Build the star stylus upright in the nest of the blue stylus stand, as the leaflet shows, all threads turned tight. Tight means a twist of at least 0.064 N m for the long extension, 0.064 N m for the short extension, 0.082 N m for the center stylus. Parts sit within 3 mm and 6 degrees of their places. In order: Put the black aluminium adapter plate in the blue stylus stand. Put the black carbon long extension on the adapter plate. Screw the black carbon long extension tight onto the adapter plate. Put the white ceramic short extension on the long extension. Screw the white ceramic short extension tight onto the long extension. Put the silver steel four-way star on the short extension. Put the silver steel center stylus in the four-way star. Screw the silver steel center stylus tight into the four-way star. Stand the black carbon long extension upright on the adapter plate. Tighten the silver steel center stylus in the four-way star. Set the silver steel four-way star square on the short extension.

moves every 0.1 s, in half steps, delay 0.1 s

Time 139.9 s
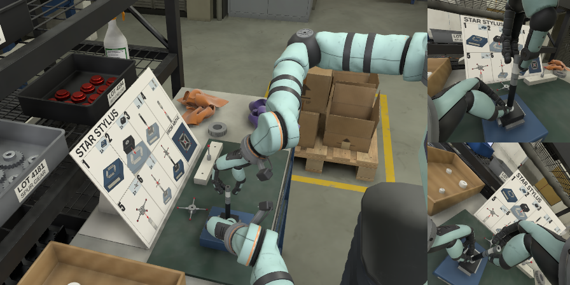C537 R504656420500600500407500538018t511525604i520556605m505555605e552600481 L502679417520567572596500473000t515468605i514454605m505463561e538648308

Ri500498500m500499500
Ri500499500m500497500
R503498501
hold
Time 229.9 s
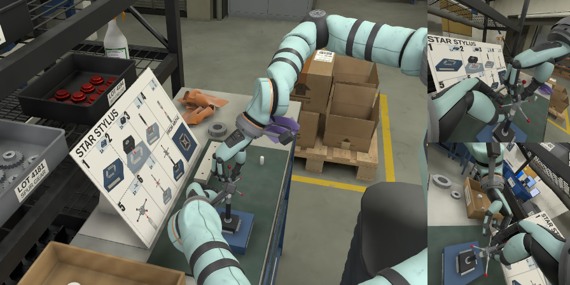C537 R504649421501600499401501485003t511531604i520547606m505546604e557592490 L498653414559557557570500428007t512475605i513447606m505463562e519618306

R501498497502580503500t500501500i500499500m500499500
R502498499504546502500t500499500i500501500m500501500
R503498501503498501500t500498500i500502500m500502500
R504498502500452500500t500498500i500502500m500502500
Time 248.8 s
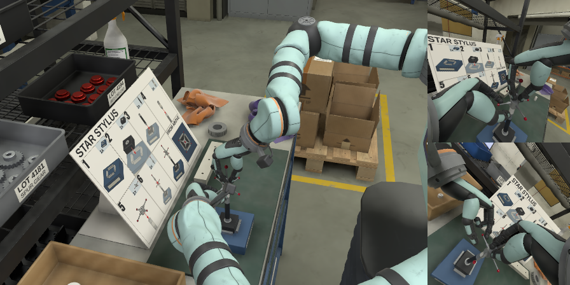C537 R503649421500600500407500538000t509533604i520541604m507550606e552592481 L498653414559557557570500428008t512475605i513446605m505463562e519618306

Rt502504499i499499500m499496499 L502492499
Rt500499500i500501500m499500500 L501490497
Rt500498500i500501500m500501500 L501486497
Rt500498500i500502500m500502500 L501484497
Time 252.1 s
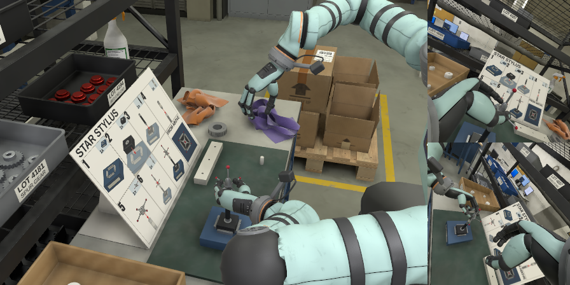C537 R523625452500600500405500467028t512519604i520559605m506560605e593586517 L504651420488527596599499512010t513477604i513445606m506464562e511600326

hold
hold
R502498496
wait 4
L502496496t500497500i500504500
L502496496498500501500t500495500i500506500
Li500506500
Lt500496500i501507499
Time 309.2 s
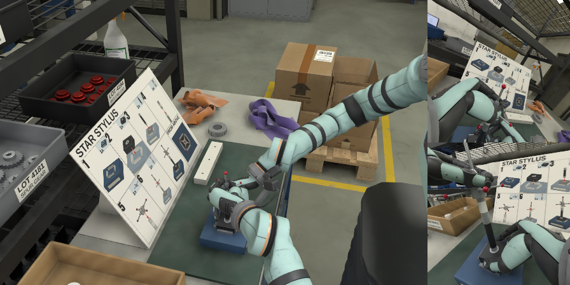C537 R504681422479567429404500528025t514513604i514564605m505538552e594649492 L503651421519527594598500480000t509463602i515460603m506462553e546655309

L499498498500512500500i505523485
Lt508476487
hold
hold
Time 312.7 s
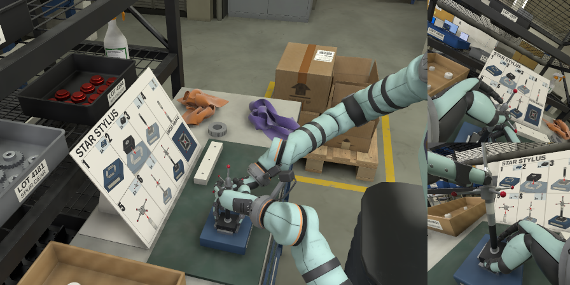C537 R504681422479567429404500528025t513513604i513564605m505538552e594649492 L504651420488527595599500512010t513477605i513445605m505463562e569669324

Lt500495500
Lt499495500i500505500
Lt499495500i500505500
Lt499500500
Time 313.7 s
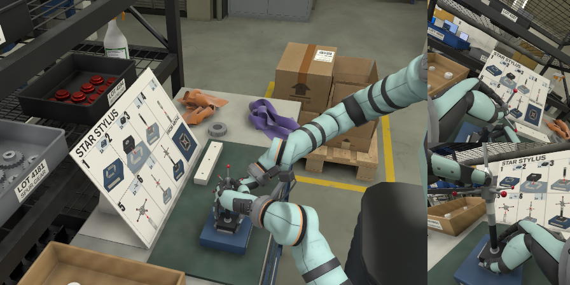C537 R504681422479567429404500528025t513513604i513564605m505538552e594649492 L504651420488527595599500512000t513469604i514452605m505463558e569669324

Lt504469484m500500497
hold
hold
Li506530482m500500498
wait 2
L501496497500508500500m500499498
L499498498500516500500
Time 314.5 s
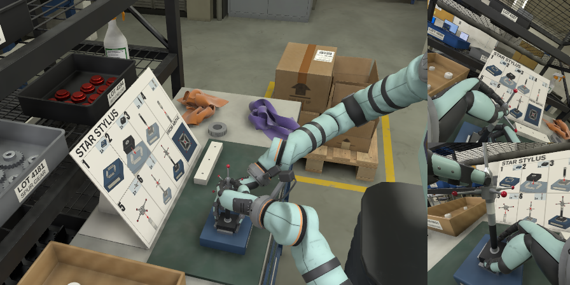C537 R504681422479567429404500528025t513513604i513564605m505538552e594649492 L504651420489527596599500511000t513469604i514452605m506463554e567668323

L497498499500520500500
L498498497500522500500
L498496497500522500500
L499496498501520502500
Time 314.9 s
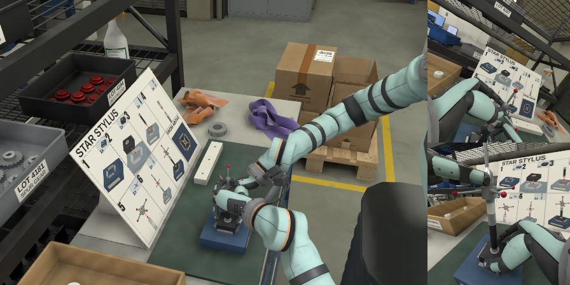C537 R504681422479567429404500528025t513513604i513564605m505538552e594649492 L504651420506527596600499494000t513470604i514453605m506462553e556663314

L500496500501520502500
L500496500500522500500
L500496500500522500500t504468482i506529483
L497498499500518500500
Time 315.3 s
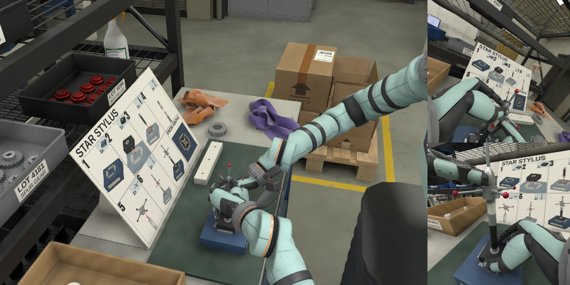C537 R504681422479567429404500528025t513513604i513564605m505538552e594650492 L504651420519527594598500481000t513469604i514453605m506462553e546654308

hold
Lt504477488i504522487
L502498499498502501500t504483492i503518490
Lt501502503i498494502m500502510
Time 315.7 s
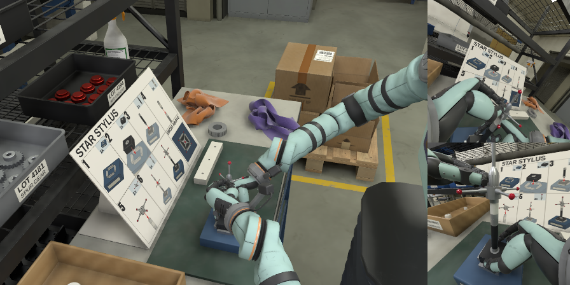C537 R504681422479567429404500528025t513513604i513564605m505538552e594649492 L503650420524527593597500475000t511462602i515457604m506462553e542650306

Lt501501503i498494502
Lt501500500i499499500
Lt501497498i501506498m500500502
Lt500502499i500503499m500499500
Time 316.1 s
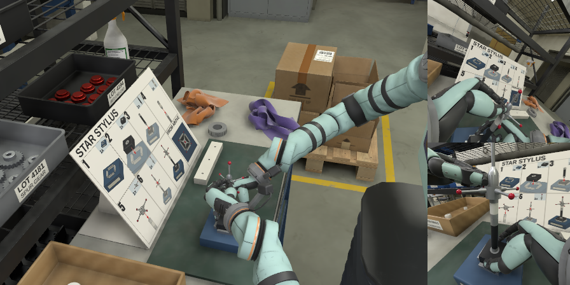C537 R504681422479567429404500528025t513513604i513564605m505538552e594649492 L503651420525528593597500474000t513464604i514453605m506464562e542650306

L502496499t500509500i499494500
Lt500513501i499489501
Lt500512501m500500501
hold
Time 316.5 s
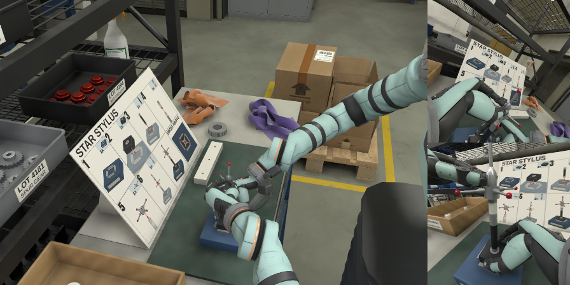C537 R504681422479567429404500528025t513513604i513564605m505538552e594649492 L503651420525528593597500474004t512472604i513448605m506463562e542650306

hold
hold
L503498501500498500500
L505498501500494500500
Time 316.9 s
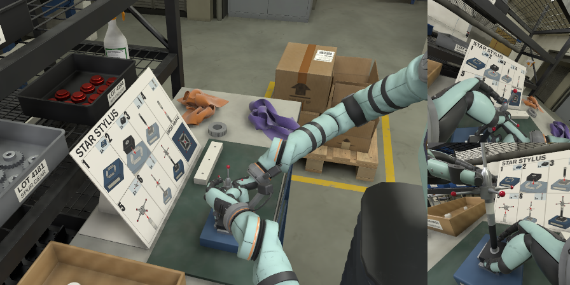C537 R504681422479567429404500528025t513513604i513564605m505538552e594649492 L503651420524528593597500475011t512478604i513444606m506463563e542651306

L507496500500486500500
L506498499500480500500
L506498499500474500500
L507498500500470500500
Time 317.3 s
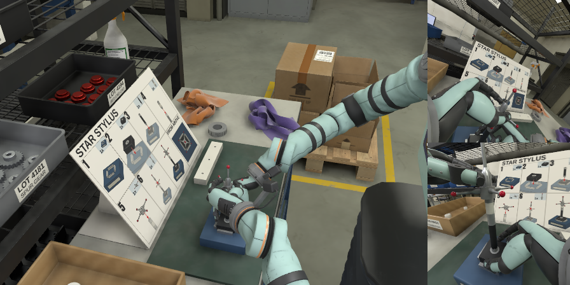C537 R504681422479567429404500528025t513513604i513564605m505538552e594649492 L503651420514528595599500486011t512478604i513444606m506463563e553660312

L507496500500468500500
L507498500500468500500
L507498500501472502500e566528554
L505498501501474502500e546518540
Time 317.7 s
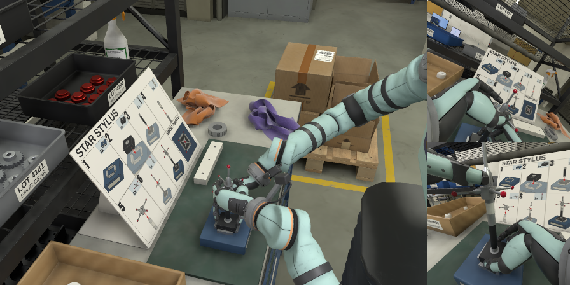C537 R504681422479567429404500528025t513513604i513564605m505538552e594649492 L504651420492528596600500509011t512478604i513444606m506463563e569669324

L504498500500476500500e532510532
L504496500500482500500e524506526
L504496500500486500500e517504518
hold
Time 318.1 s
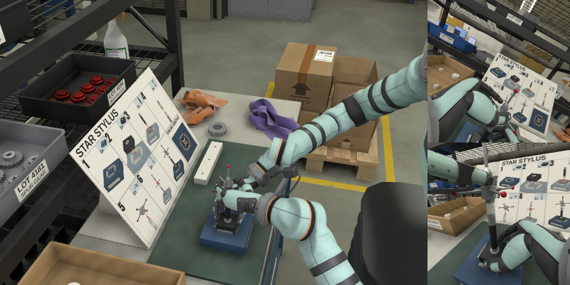C537 R504681422479567429404500528025t513513604i513564605m505538552e594649492 L504650420477528593597500524011t512478604i513444606m506463563e574670329

hold
Lt500499500i500501500
Lt500497500i500504500e489498493
Lt500495500i500506500
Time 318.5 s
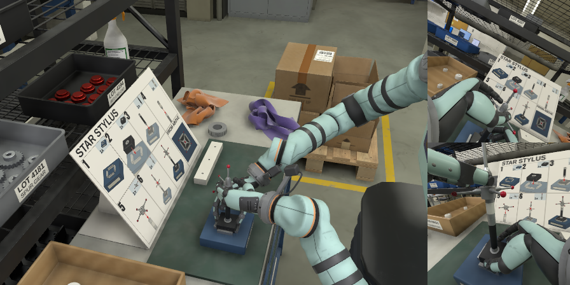C537 R504681422479567429404500528025t513513604i513564605m505538552e594649492 L504651420475528593597500526011t513478604i513444606m506463563e573670329

Lt500495500i500506500
Lt500495500i501507500
Lt500496500i501507500
Rt503521496 Lt500499500
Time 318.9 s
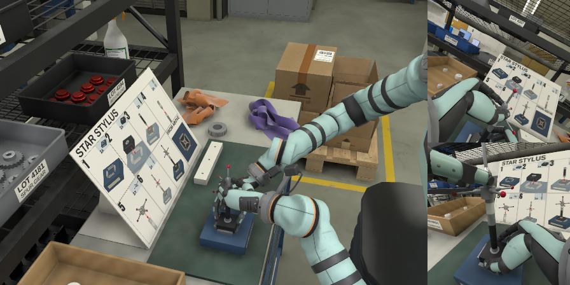C537 R504681422479567429404500528025t513513604i513564605m505538552e594649492 L504651420475528593597500526003t513473605i513451606m506463563e573670329

Lt501488496i502513494m500500498
Lt503476489i505524487m500500497
Lt505467482i507530480
Lt504468483m500500497
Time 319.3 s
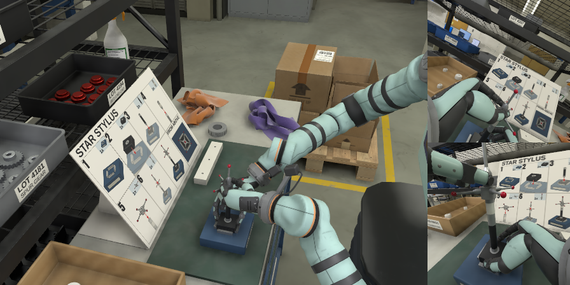C537 R504681422479567429404500528025t513513604i513564605m505538552e594649492 L504651420475528593597500526000t513471604i513453605m506463560e573670329

Li507531482m500500497
L502496499i507531481
R502496499 Lm500500497
hold
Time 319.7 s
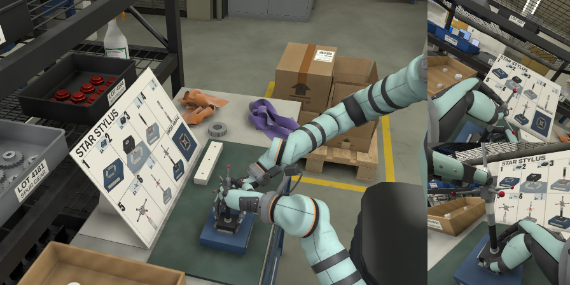C537 R504681422479567429404500528025t514513605i513564605m505538552e594649492 L504651421475528593597500526000t513470604i513453606m506463556e573670329

hold
Lt504470485m500500498
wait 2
L501498497500508500500m500499498
L499498498500516500500
L498496497501518502500
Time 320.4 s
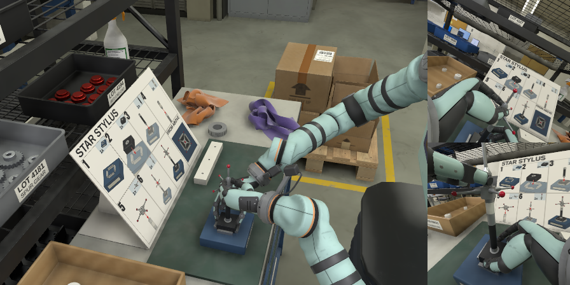C537 R504681422479567429404500528025t514513605i513564605m505538552e594649492 L504651421479528594598500522000t513470604i513453606m506462554e570669326

L498496497501518502500
L499496498500518500500
L499498498500518500500
L499498498500520500500
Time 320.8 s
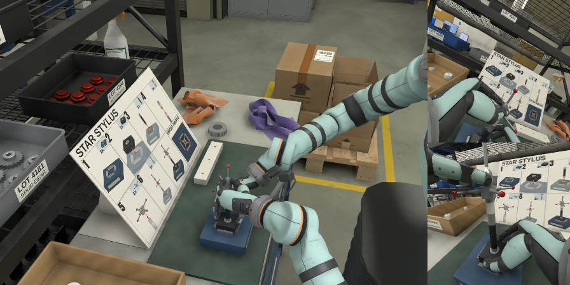C537 R504681422479567429404500528025t514513605i513564605m505538552e594649492 L504651420491527596600500509000t513471604i513453605m506462553e561666318

Rt501521495 L499496498500520500500
L499496498500518500500t504469484
L499496498500516500500
L501496497500512500500
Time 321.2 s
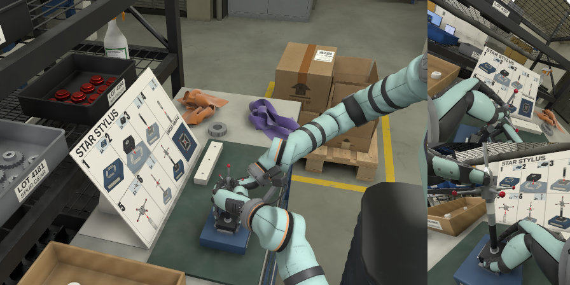C537 R504681422479567429404500528025t514513604i513564605m505538552e594649492 L503651420505527596600500495001t513471604i514454605m506462553e553660312

hold
hold
Lt504468483i507529482
L503496501
L503496501500506500500
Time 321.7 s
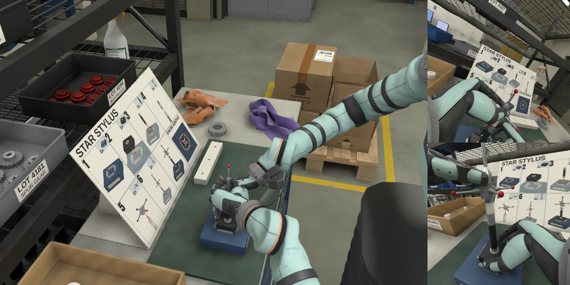C537 R504681422479567429404500528025t514513604i513564605m505538552e594650492 L503651420508527596600500492001t514472604i514454605m506462553e551659311

L502496499500512500500
Rt500521496 L500498500500514500500
L500498500500514500500
L499496498500514500500
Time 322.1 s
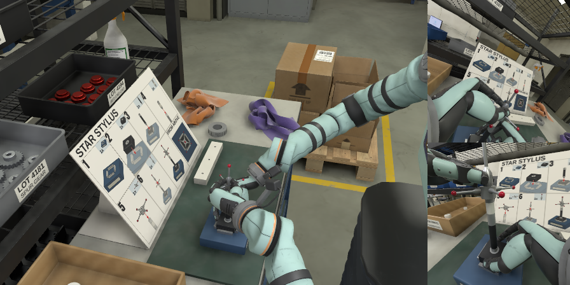C537 R504681422479567429404500528025t514513605i513564605m505538552e594650492 L503651421517528595598500483001t514472604i514455605m506462553e545654308

L502496499500514500500
L502496499500510500500
hold
hold
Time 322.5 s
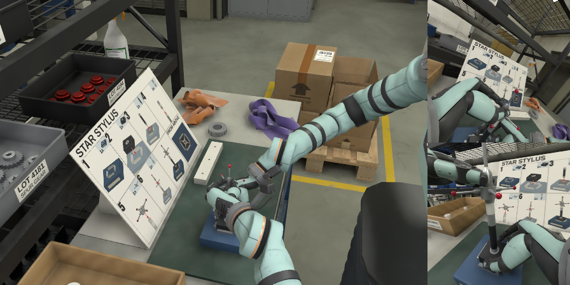C537 R504681422479567429404500528025t514513605i513564605m505538552e594650492 L503651420523527593597500476001t514472605i514455605m506462553e541649305

hold
L502496499500504500500
L502496499500508500500
L503496501500510500500
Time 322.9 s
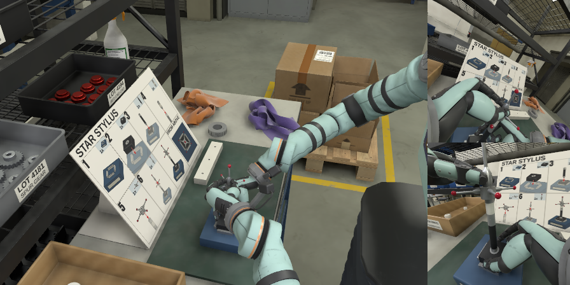C537 R504681422479567429404500528025t514513605i513564605m505538552e594650492 L503651420524528593597500475001t514472605i514455605m506462553e539647305

L500496500500510500500t503467482i506528483
L500496500500510500500
L502496499500510500500
hold
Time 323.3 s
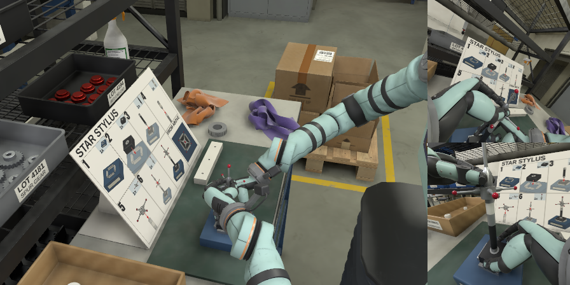C537 R504681422479567429404500528025t514513605i513564605m505538552e594650492 L503651421531527591595500468001t514472604i514455605m506462553e534641303

L502496499
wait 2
Lt502474489i505522489
Lt500491497i501508497
Lt500501500i500499500
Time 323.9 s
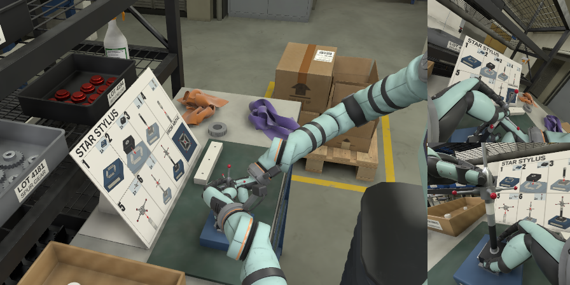C537 R504681422479567429404500528025t514513605i513564605m505538552e594650492 L503651420532527591594500467002t514473605i514454605m506462553e534641303

Lt500501500i500499500
Lt500501500i500498500
Lt500502500i500498500
Lt500505500i499494500m500500501
Li499491500m500499503
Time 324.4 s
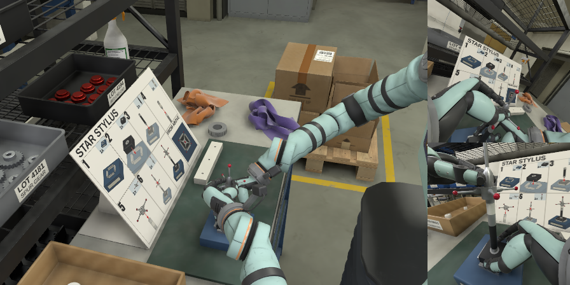C537 R504681422479567429404500528025t513513605i513564605m505538552e594649492 L503650420532527591594500466006t513475605i513451605m506462553e533640303

Lt499503500i499493500m500500504
Lt499500500m500501507
Li500499500
Lm499501502
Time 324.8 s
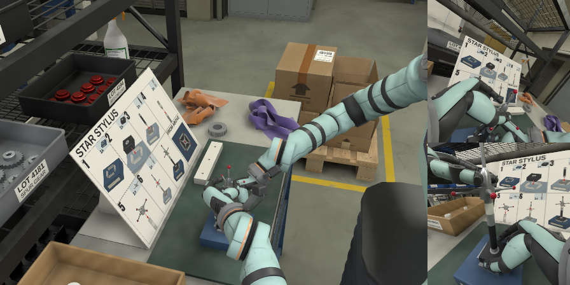C537 R504681422479567429404500528025t513513605i513564605m505538552e594649492 L503651420533527591594500466012t513478605i513444605m506463559e533640303

Lm499500502
hold
Rt500516497i501484497 L502496499t500502500i500498500
Rt500506499i500495499 L500494493m500500501
Rt500499500i500501500 L498490485m500500501
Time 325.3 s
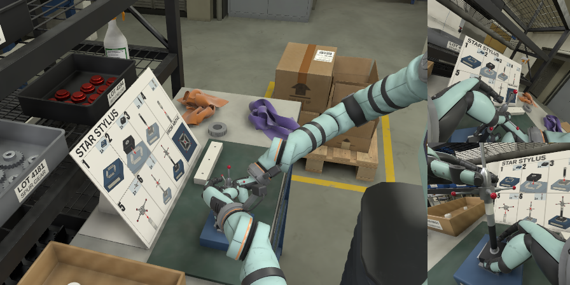C537 R504681422479567429404500528026t513513605i513565605m505538552e594649492 L503650419532527591594500466014t512479605i513442605m505463562e533640302

L495486475
Rt500498500i501501500 L492482466t500502500i500498500
Rt500498500i500502500 L491476457497500502500
R503496501t500494500i500505500m500500502 L492472447493498504500i500498500
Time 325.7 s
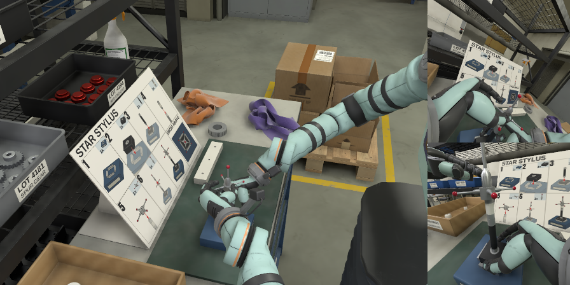C537 R504681422479567429404500528029t513510605i513567605m505538552e594649492 L501647412532529590594500467016t512481605i513441605m505463562e533633296

R504490502t500493500i500508500m500499505 L496468440490496503500e500440447
R504484507t500495500i500506500 L496466437488496503500e501430446
R506478515m500500505 L497464435489496504500e507426448
R509470520m500500505 L497464435489496504500e511420447
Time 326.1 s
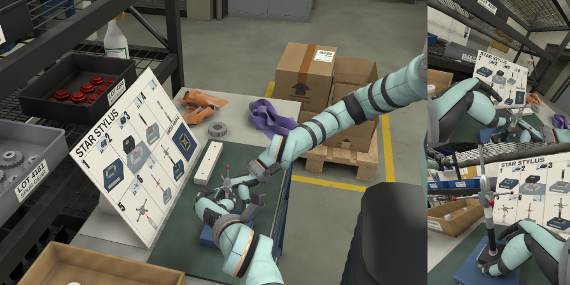C537 R504678424479567429404500528038t513505605i513573605m505537557e594648494 L499640398528537589595500470017t512481605i513440605m505463562e534620284

R510460526m500500505 L498464436487498505500e516420452
R512450532t500501500 L497466439488498503500e518420460
R513446534504494502500t500501500 L498472453490498503500e516436472
R514446536509486504500 L498480469494498501500e512454481
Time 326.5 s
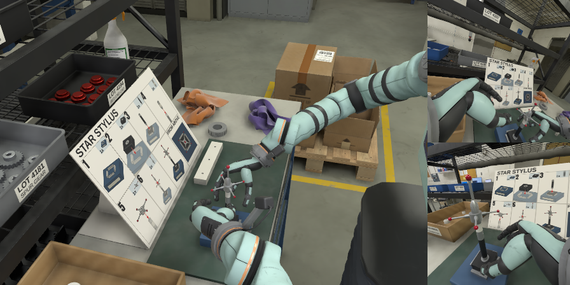C537 R506669431480568430404499526038t513505605i513574605m505537562e596640502 L498634385525546586596500472017t512481605i513439605m505463562e538604275

R517450534517474506500 L501488486e505476493
R518454531526462508500 L502496496498500501500e501490497
R518454531531456510500
R518454531532454512500
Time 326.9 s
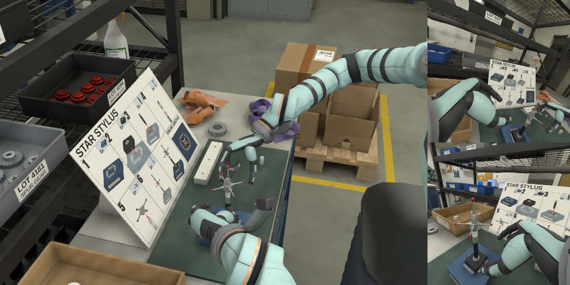C537 R511658439493581442401489496038t513505605i513574605m505537562e593619513 L498633383524547585596500473017t512481605i513439605m505463562e539600273

R517454525532454512500
R514452517534454511500e482422508
R508446502534452511500e473442497
R500444488534452511500
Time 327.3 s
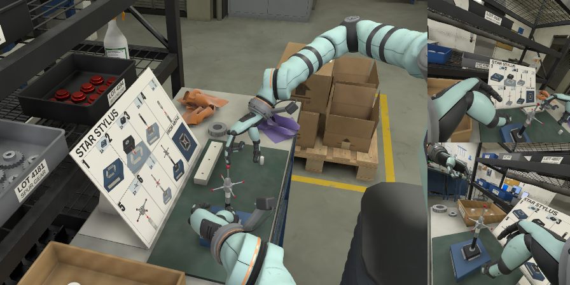C537 R513649442501592460408486463038t513505605i513574605m505537562e589602515 L498633383524547585596500473017t512481605i513439605m505463562e539600273

R495444482534452511500
R494444481534452511500
R495444480534454511500
R496446481531456510500
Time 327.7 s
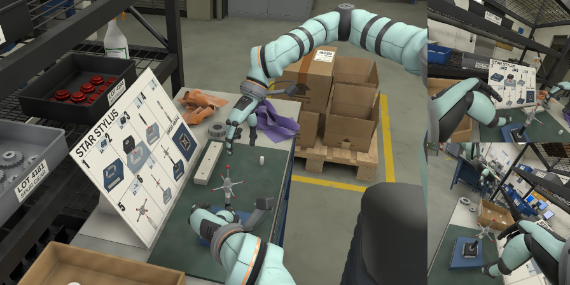C537 R511638439503599486428492431038t513505605i513574605m505537562e580593511 L498633383524547585596500473017t512481605i513439605m505463562e539600273

R498456485526464508500
R500468488517476506500
R501482495508488502500
R502494499503496501500
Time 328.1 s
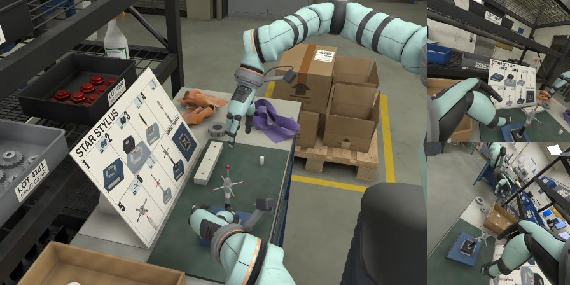C537 R511631437500600500444500417038t513505605i513574605m505537562e575589508 L498633383524547585596500473017t512481605i513439605m505463562e539600273

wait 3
R503496501
Rt500499500i500501500m500500501
Rt500496500i501505500m500500510
Rt500491500i504508500m499512529
